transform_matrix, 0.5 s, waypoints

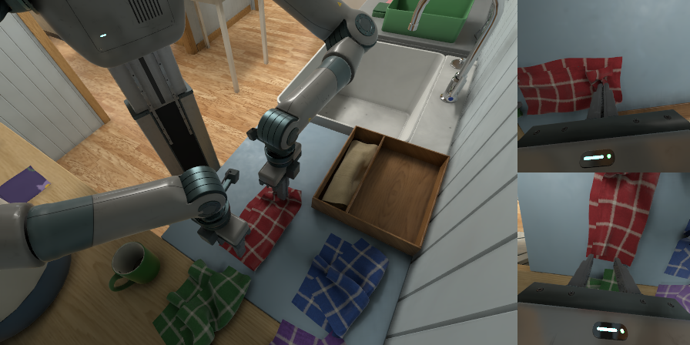R 533 -62 46, 0 0 -100, 92 39 0, 49. L 480 137 26, 0 0 -100, -38 92 0, 2. Base. Camera 802 -78 669, -54 25 -81, 55 83 -11
right matrix: -0.389 0.921 -0.001 0.533 0.921 0.389 0.005 -0.062 0.005 0.001 -1.000 0.046; gripper: 0.049
left matrix: -0.923 -0.384 0.003 0.480 -0.384 0.923 0.002 0.137 -0.003 0.000 -1.000 0.026; gripper: 0.002
base: 0.000 0.000 0.000

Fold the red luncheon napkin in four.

right matrix: -0.383 0.924 -0.007 0.533 0.924 0.383 0.000 -0.062 0.003 -0.007 -1.000 0.046
left matrix: -0.926 -0.377 0.002 0.472 -0.377 0.926 -0.001 0.147 -0.002 -0.002 -1.000 0.020; gripper: 0.000
base: 0.000 0.000 -0.001
